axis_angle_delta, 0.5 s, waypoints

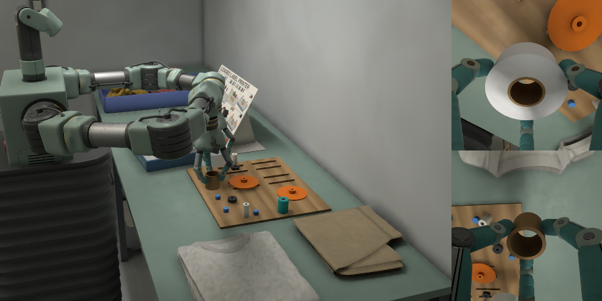R 485 -235 187, 6 -8 -100, -83 55 -9, 37, tips 0 -26 146, 22 13 147, -25 14 146. L 570 41 138, 0 0 -100, 96 -26 0, 83, tips 0 49 147, 43 -24 146, -44 -25 146. Base. Camera 98 -1568 866, 28 87 -40, 95 -30 0

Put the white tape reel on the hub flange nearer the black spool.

right position: 0.1 1.0 -0.4; rotation: 0.22 -0.98 0.04 0.4; gripper: 2.2; thumb: 0.0 0.9 -0.3; index: -1.2 -0.8 -0.5; middle: 1.1 -0.7 -0.4
left position: -0.3 -0.3 4.5; rotation: 0.70 0.60 -0.38 0.1; gripper: 6.9; thumb: 0.0 -1.5 -0.2; index: -1.9 1.1 -0.3; middle: 1.9 1.0 -0.3
